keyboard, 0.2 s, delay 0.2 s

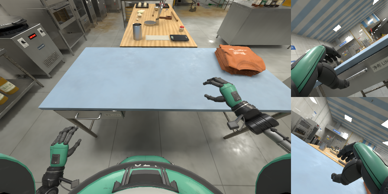R 312 370 329, -32 62 72, -18 -78 59, 49, tips 15 15 124, 21 79 126, 4 79 126, -12 80 122, -28 82 109. L -360 528 150, 3 50 87, 0 87 -50, 70, tips 15 -5 125, 21 -90 126, 4 -89 125, -12 -90 122, -27 -90 109. Base. Head 0 48. Camera 1334, 0 80 61, 100 0 0

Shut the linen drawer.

R> x1 L> r1 s1 z10
